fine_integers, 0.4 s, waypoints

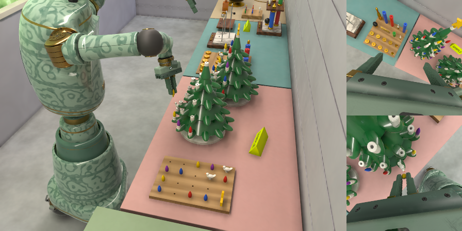R 468 -103 157, 18 -26 -95, -82 -57 0, 12. L 599 279 404, 50 -4 -87, -6 -100 1, 110. Base. Camera 400 -1304 901, 5 81 -59, 100 -6 -1
46807,-10259,15724,26255,-13700,4191,1211,59928,27883,40384,30112,-876,8051,11000,0,0,0

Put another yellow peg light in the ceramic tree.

55004,-6196,17914,24584,-16201,3936,628,59892,27832,40385,30107,-885,8049,11000,-2,7,1
